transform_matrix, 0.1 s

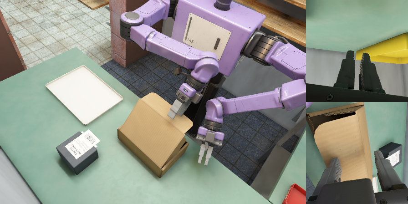R 464 106 231, 54 -5 -84, 84 -8 54, 60. L 497 281 121, 73 31 -61, -30 95 12, 14. Base. Camera 943 289 886, -54 -33 -77, -62 78 10
right matrix: 0.091 0.836 0.542 0.464 0.996 -0.076 -0.050 0.106 -0.001 0.544 -0.839 0.231; gripper: 0.060
left matrix: -0.618 -0.302 0.726 0.497 -0.098 0.946 0.309 0.281 -0.780 0.120 -0.614 0.121; gripper: 0.014
base: 0.000 0.000 0.000

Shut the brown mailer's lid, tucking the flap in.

right matrix: 0.091 0.836 0.541 0.464 0.996 -0.076 -0.050 0.106 -0.001 0.543 -0.840 0.231
left matrix: -0.763 -0.268 0.589 0.545 -0.124 0.954 0.273 0.286 -0.635 0.135 -0.761 0.160; gripper: 0.011
